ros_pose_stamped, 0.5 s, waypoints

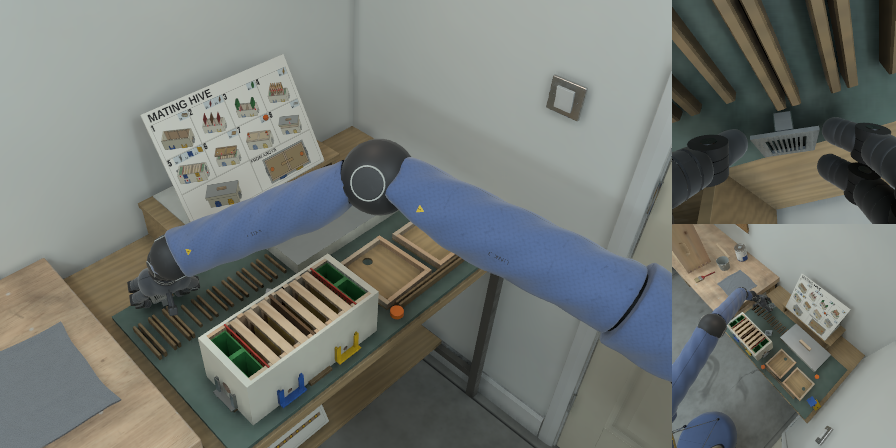R 667 -1132 44, 2 -52 -85, 98 -16 12, 54, tips 0 -39 176, 15 38 178, -15 37 178. Base. Camera 818 -18 1189, -36 -65 -66, -87 49 -1
pose: {position: {x: 0.6674, y: -1.1317, z: 0.0442}, orientation: {x: 0.745, y: 0.609, z: -0.164, w: 0.218}}
gripper: {position: 0.0544}
thumb: {thumb_x: 0.0000, thumb_y: -0.0392, thumb_z: 0.1763}
index: {index_x: 0.0152, index_y: 0.0380, index_z: 0.1781}
middle: {middle_x: -0.0152, middle_y: 0.0374, middle_z: 0.1778}
base: {forward: 0.0000, left: 0.0000, turn_left: 0.000}

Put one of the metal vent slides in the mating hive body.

pose: {position: {x: 0.6674, y: -1.1318, z: 0.0442}, orientation: {x: 0.745, y: 0.609, z: -0.164, w: 0.218}}
gripper: {position: 0.0300}
thumb: {thumb_x: 0.0000, thumb_y: -0.0302, thumb_z: 0.1753}
index: {index_x: 0.0152, index_y: 0.0287, index_z: 0.1772}
middle: {middle_x: -0.0152, middle_y: 0.0301, middle_z: 0.1777}
